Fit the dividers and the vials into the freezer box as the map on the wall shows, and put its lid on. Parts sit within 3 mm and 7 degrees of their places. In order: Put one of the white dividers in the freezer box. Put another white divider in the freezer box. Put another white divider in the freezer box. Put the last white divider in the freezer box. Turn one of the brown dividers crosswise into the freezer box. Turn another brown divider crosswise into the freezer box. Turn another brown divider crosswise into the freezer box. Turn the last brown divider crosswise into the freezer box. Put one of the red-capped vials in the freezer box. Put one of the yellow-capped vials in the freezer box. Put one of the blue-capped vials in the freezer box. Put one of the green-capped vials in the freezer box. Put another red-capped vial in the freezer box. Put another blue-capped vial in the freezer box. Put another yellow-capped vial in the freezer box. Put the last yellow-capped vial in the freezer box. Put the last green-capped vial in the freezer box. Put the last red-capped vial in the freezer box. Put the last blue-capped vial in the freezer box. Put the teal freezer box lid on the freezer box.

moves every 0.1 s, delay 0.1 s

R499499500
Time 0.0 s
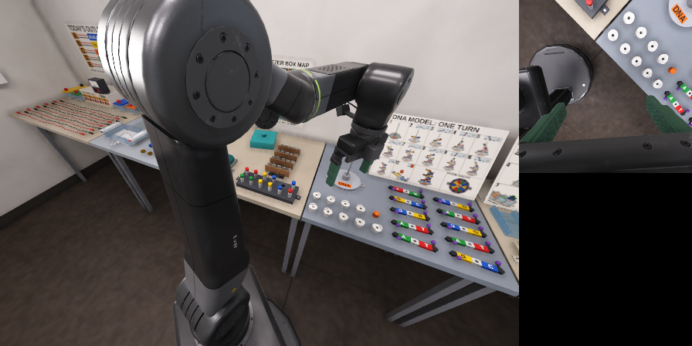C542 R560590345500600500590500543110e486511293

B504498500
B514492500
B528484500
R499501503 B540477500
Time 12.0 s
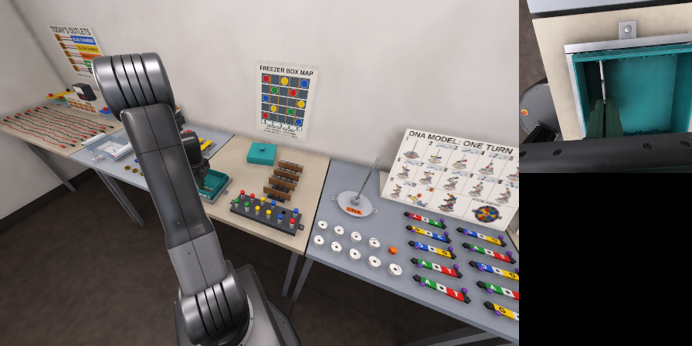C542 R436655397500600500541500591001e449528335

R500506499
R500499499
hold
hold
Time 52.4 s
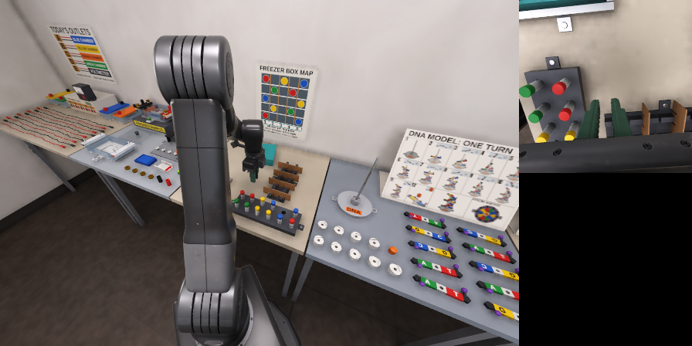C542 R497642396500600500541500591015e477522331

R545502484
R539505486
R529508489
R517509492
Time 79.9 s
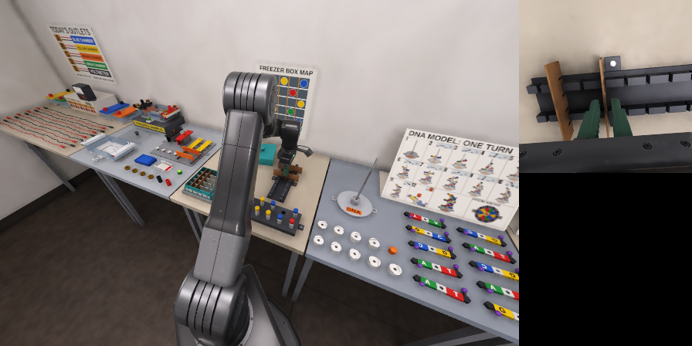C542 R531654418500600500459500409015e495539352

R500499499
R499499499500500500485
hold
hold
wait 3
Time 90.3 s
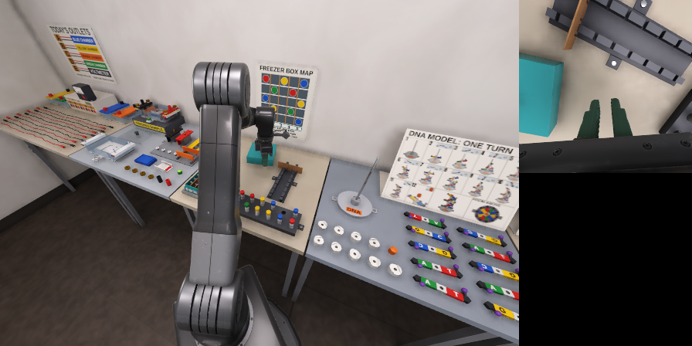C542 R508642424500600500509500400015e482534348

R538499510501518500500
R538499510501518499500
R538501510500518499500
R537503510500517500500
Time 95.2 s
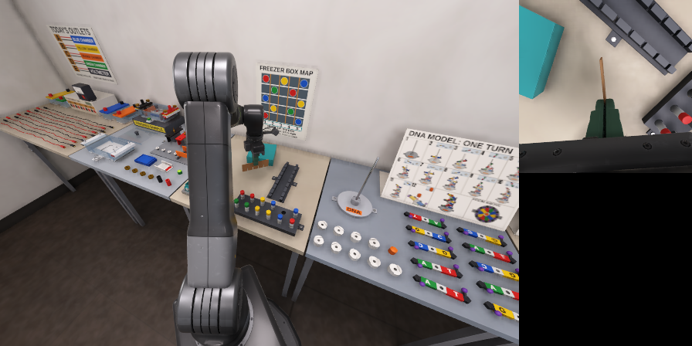C542 R493638417500600500536500407001e476528341

R464499487500482500500
R464499486500483500500
R464499486500483500500
R464499486500482500500
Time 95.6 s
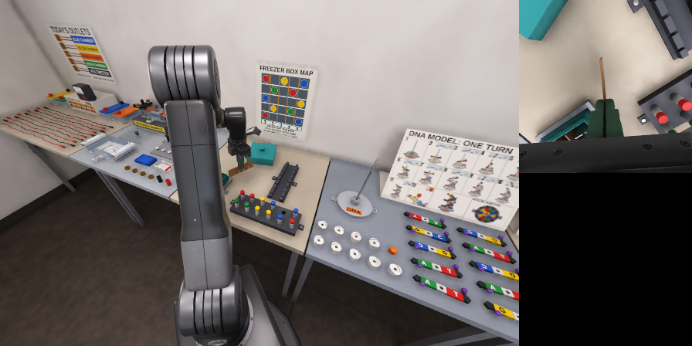C542 R477638412501600500560500420001e469525336

R464500486500482501500
R464500487500482501500
R465500487500483500500
R467501487500484500500
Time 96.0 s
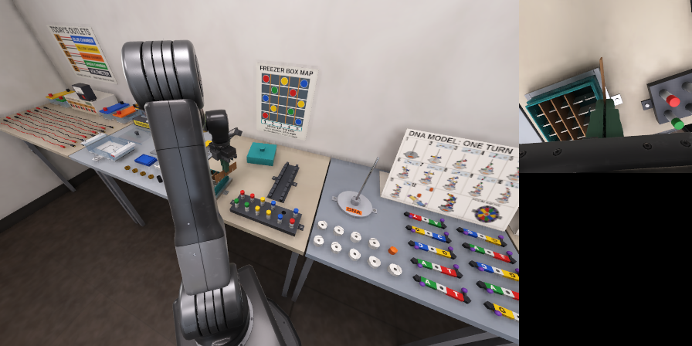C542 R461638406500600501580500440001e463523332

R474503489500486500500
R481505493500490500500
R490507496500495501500
R497507498
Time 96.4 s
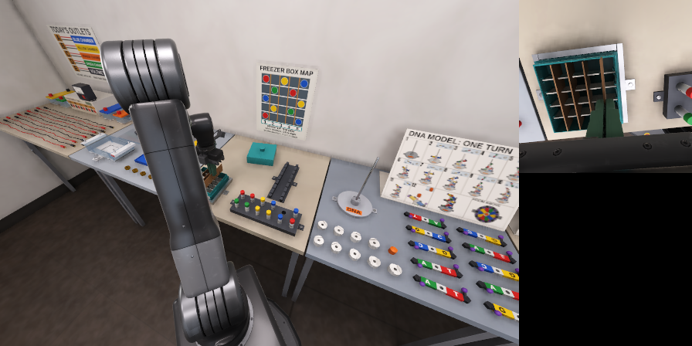C542 R449640402501600501591500457001e458523330

R501504499
R501501499
R501499499500500500500
hold
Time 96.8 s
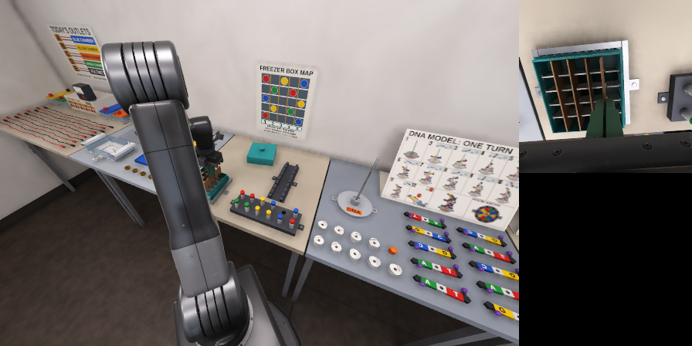C542 R449642402500600500591500459001e457524331

hold
R500500499
hold
R501500499
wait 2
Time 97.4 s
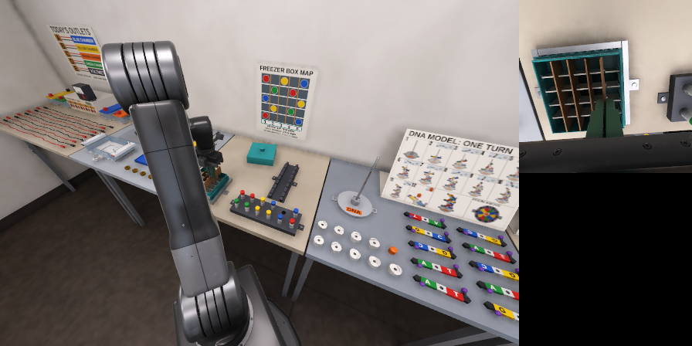C542 R449642402500600500591500459001e457524331

hold
R500500499
R500501499
R500502499
R500503499
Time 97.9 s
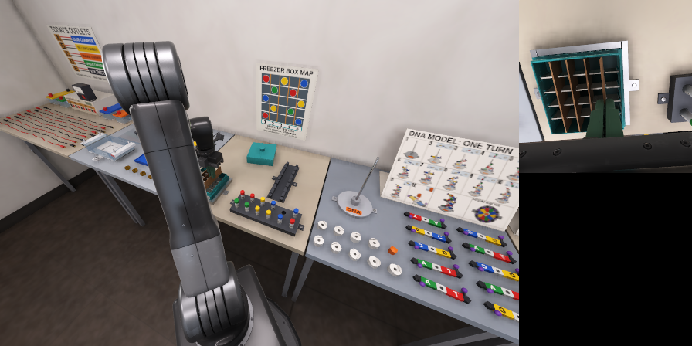C542 R449643402500600500591500459001e457524331

R500504499
R500505499
R500505499
R500505499
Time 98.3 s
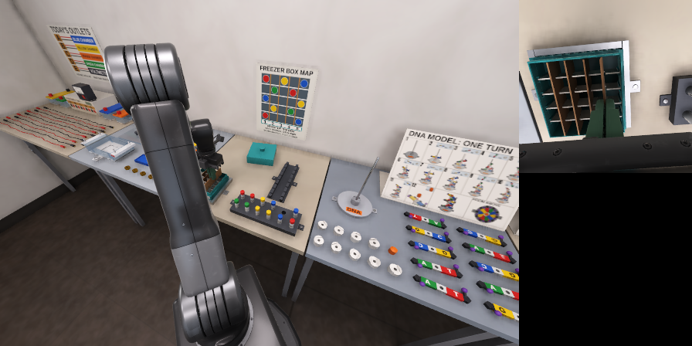C542 R449645402500600500591500459001e457525332

R500505499
R500505499
R500504499
R501504499
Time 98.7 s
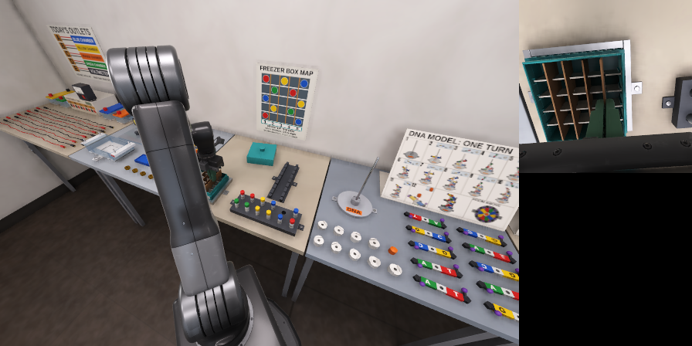C542 R449647402500600500591500459001e456526334

R501505499
R500505499
R500505499
R500505499
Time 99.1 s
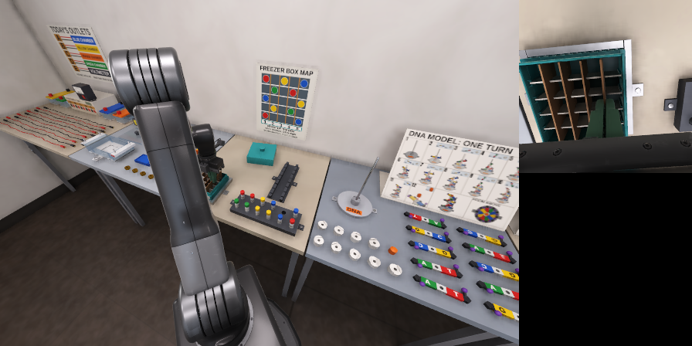C542 R449650402500600500591500459001e456526335

R500505499
R500505499
R500505499
R500504499
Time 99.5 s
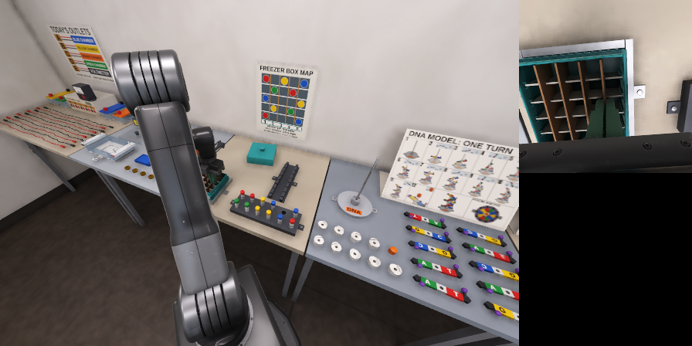C542 R449652402500600500591500459001e455527337

R500499499
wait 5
R501499499500500500514
hold
hold
hold
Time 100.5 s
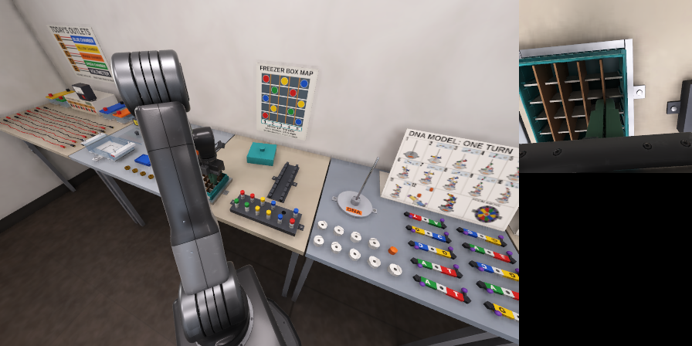C542 R449652402500600500591500459001e455527337

hold
hold
R500498499
R500490499
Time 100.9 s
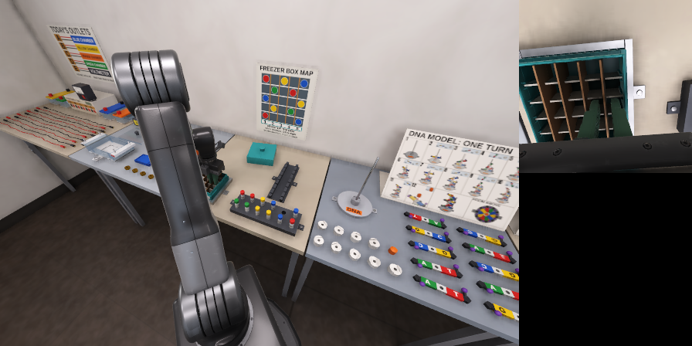C542 R449652402500600500591500459015e455527337

R502481498
R509473494
R518471490
R528478485
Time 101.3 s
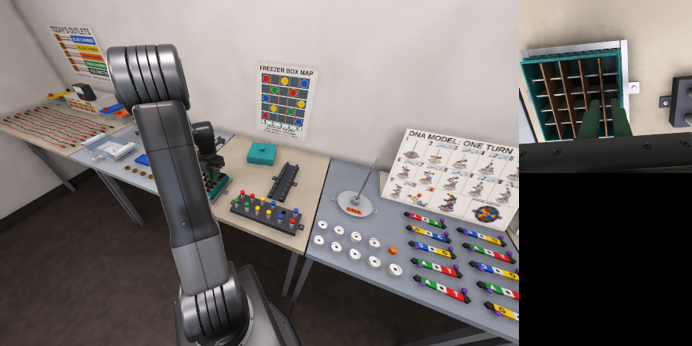C542 R451645401500600500591500459015e458524332

R536487481500500500516
R539494479
R539498479
R537501480
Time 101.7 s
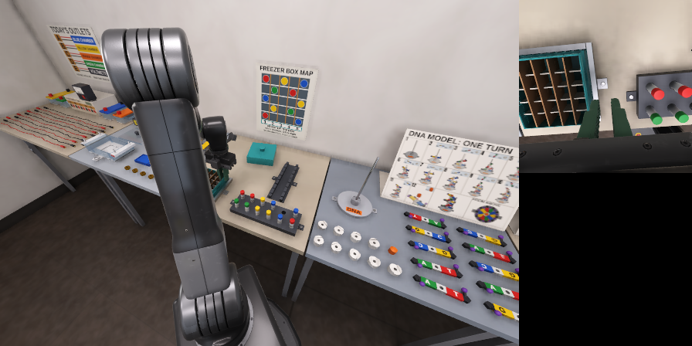C542 R465638393499600501591501459015e465519323

R534502481
R527504485
R518506490
R509507495
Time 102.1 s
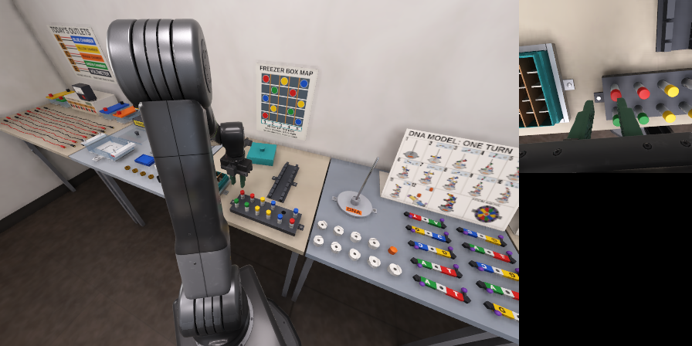C542 R479639386499600501591501459031e471517319

R503507498
R500504499
hold
hold
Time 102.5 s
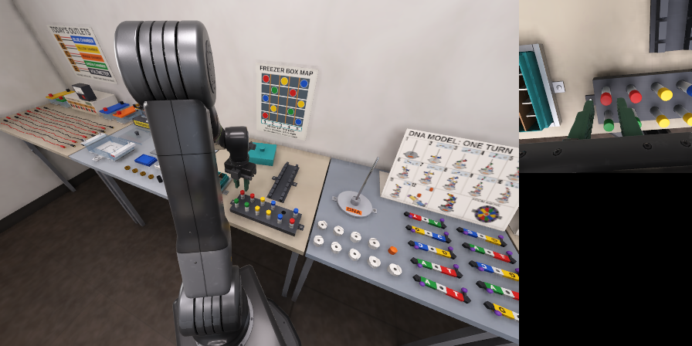C542 R482642385500600500591501459031e472517320

R499504499
R500509498
R500513498
R500515499
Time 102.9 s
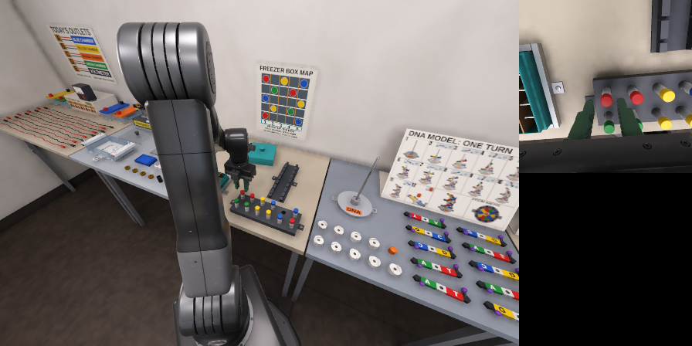C542 R482644385500600500591500459031e472518322

R500513499
R500509499
R500504499
hold
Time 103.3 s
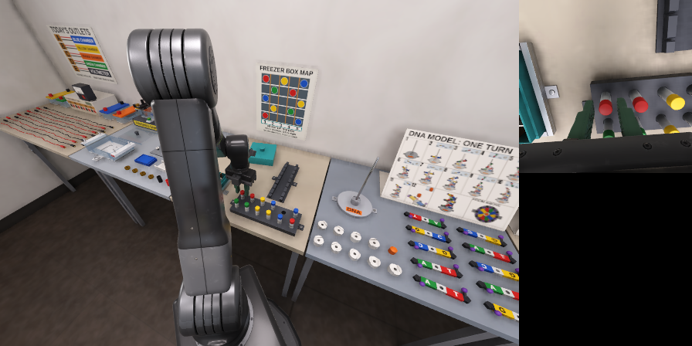C542 R482650384500600500591500459031e471520326

hold
R500499499500500500482
hold
hold
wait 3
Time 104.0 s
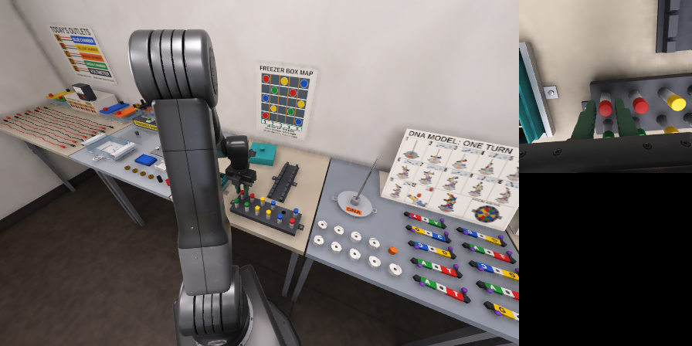C542 R482650384500600500591500459017e471520326

hold
R499493499
R499485499
R500475499
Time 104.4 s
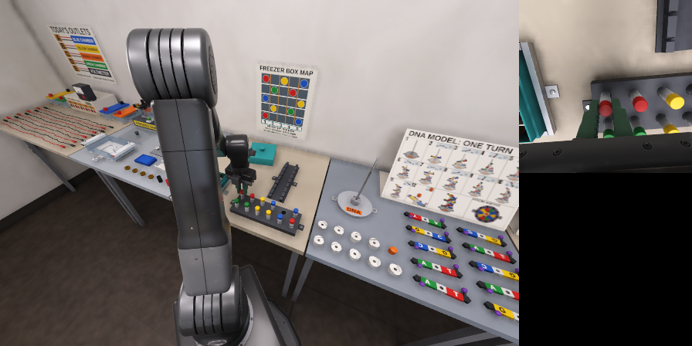C542 R482648384500600500591500459017e471519325

R498467501
R488464509
R475467519
R465479527
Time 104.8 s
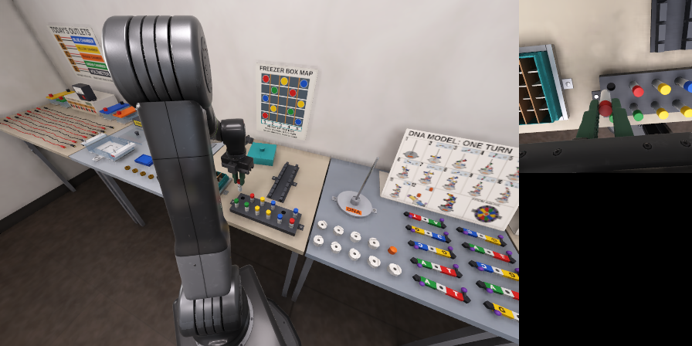C542 R480636386500600501591501459017e471516317

R459491532
R457498534500500500500
R457500534
R458500533
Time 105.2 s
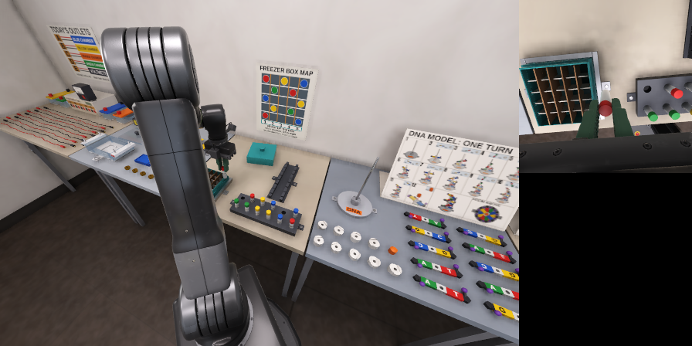C542 R460630401501600500591499459017e465519323

R458500533
R458500532
R460502531
R468505525
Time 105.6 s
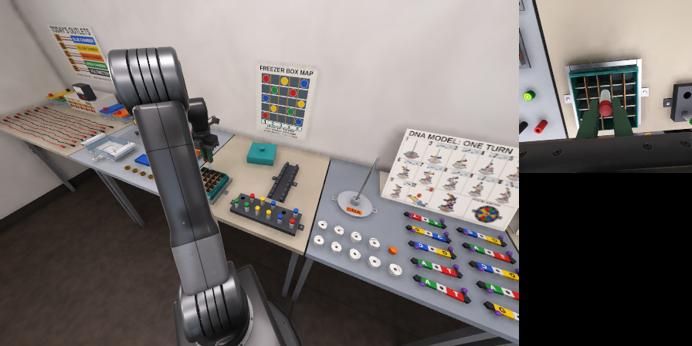C542 R442631416500600500591499459017e456526335

R478507517
R489508508
R497508502
hold
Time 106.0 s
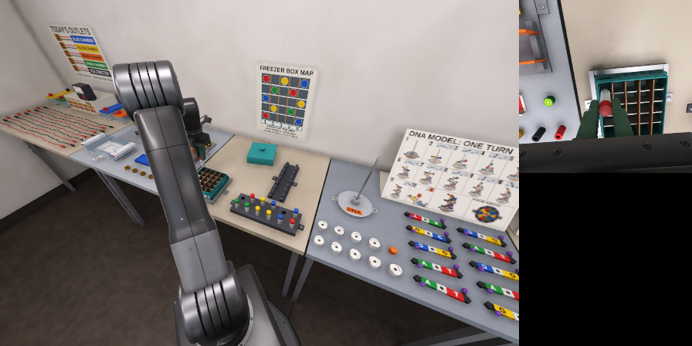C542 R434634423500600500591500459017e450532342

hold
hold
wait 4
R501507499
R501515499
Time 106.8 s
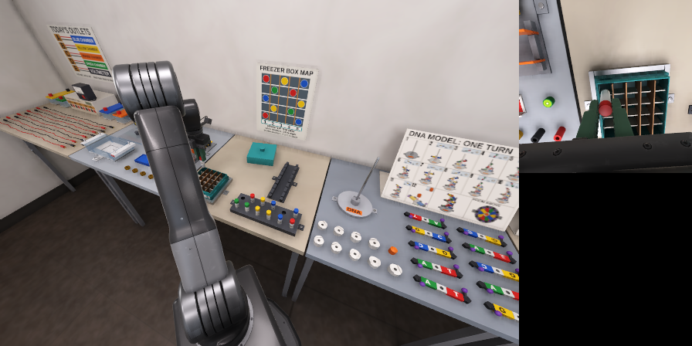C542 R434635423500600500591500459017e450533342

R500522499
R500525499
R500521499
R500513499
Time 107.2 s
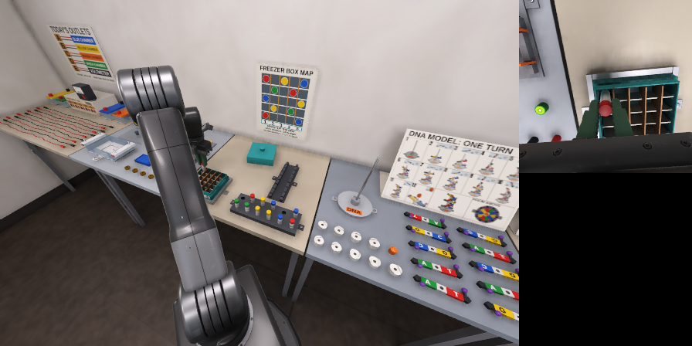C542 R434644423500600500591500459017e448536346

R501506499
R501502499
hold
hold
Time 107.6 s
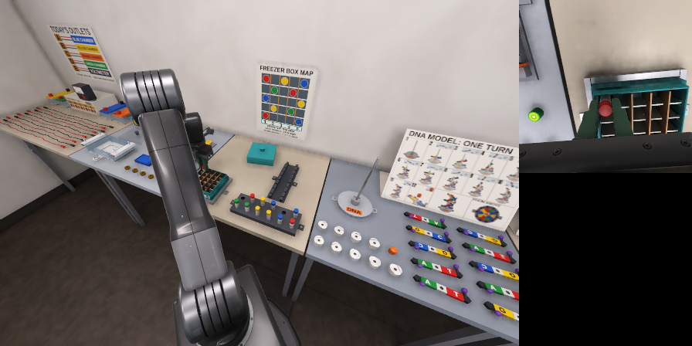C542 R434648423500600500591500459017e448537347

R500499499500500500514
hold
hold
hold
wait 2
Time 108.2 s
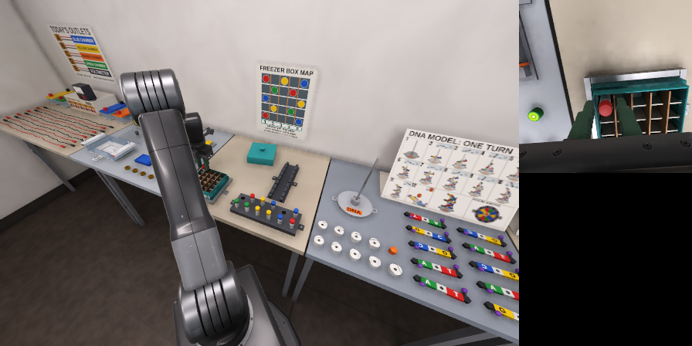C542 R434648423500600500591500459031e448537347

R500497499
R500489499
R503481497
R515479489
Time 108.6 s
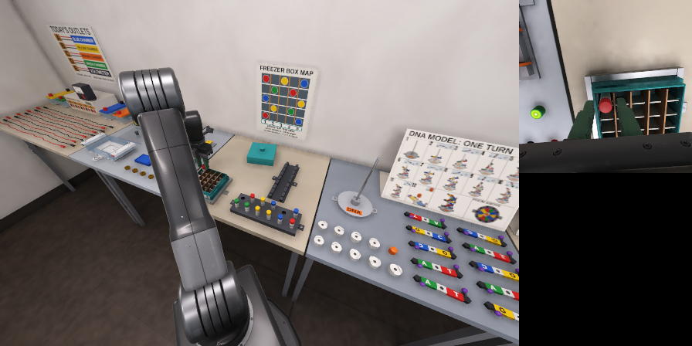C542 R434646423500600500591500459031e448536346

R530481479
R539487473
R542494470
R543498469
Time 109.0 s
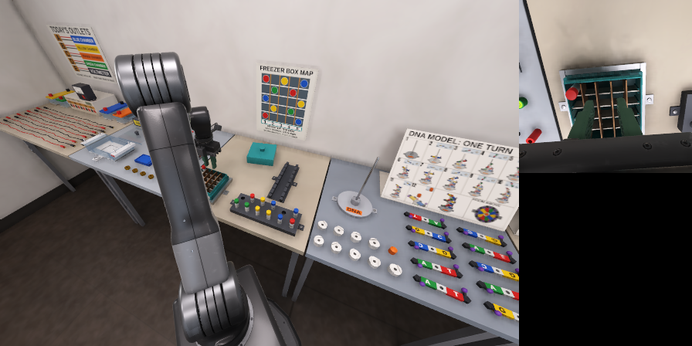C542 R447639413500600500591500459031e455529338

R544499469
R544500469
R544500469
R543499469
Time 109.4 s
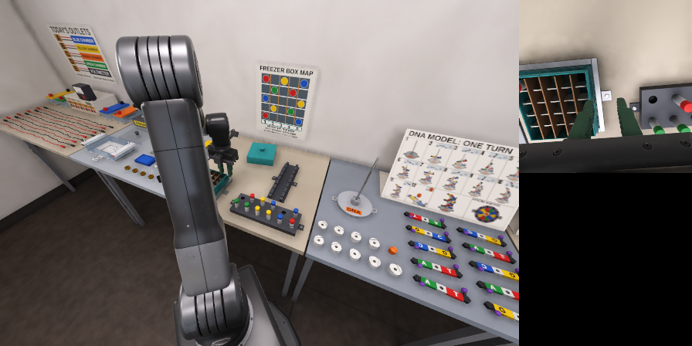C542 R466639400500600500591501459031e464522329

R543499469
R544499469
R544500469
R542501470
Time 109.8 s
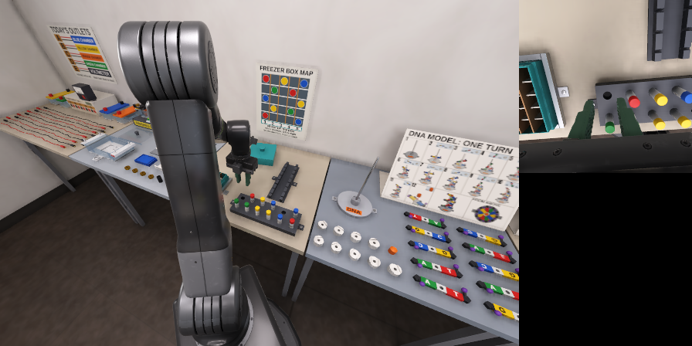C542 R486638387500600500591501459031e472517321

R540503472
R532507477
R522510484
R510510492
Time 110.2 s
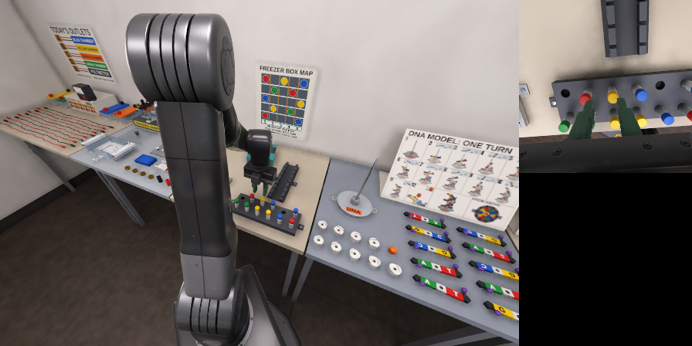C542 R500640377499600500591501459031e478516316

R503508498
hold
R499501499
R499500499
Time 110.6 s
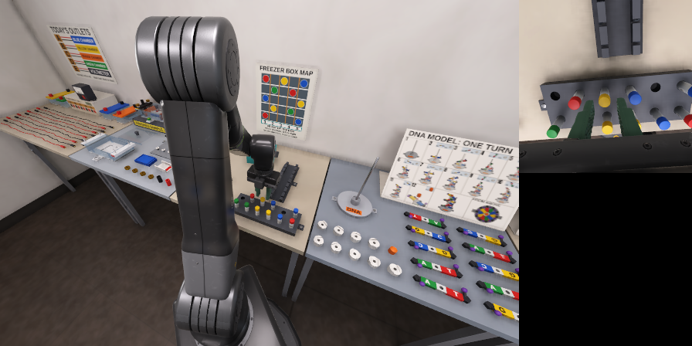C542 R503644375500600500591500459031e480516317

hold
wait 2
R499500500
hold
hold
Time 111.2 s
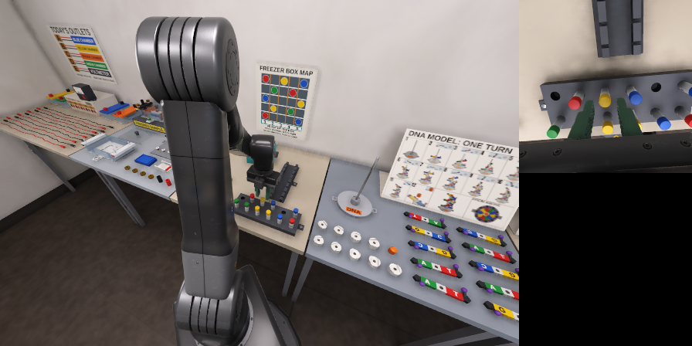C542 R503644375500600500591500459031e480516318

R499499499
hold
hold
R499506499
R499512499
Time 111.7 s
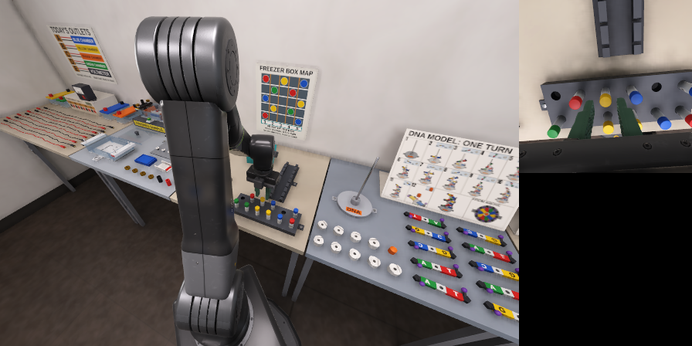C542 R503644375500600500591500459031e480516317

R499514500
R500512500
R500507499
hold
